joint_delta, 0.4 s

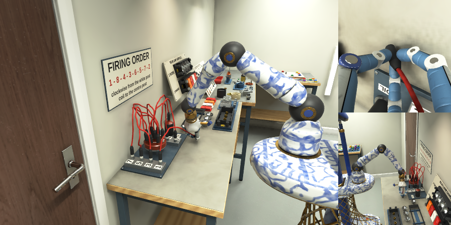R joints 1 50 -11 100 -36 35 -45, 522 -198 32, -4 -47 -88, 38 81 -45, 10, tips 0 -13 145, 11 5 145, -12 7 145. Torso joints 579. Base. Camera 271 894 623, 32 -87 -37, -94 -34 -3

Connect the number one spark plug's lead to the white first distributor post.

R521402544550558509493515t500526483i467482471m533481470 B500500500
